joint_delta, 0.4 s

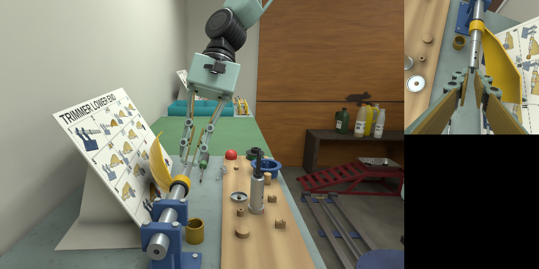R joints -13 46 96 57 29 -128, 911 341 129, 23 47 -85, 97 -2 25, 14. Torso joints 147. Base. Camera 833 904 347, 9 -96 -28, -100 -9 -1

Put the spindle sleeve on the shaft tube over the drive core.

R477476499353509785500 B500500500
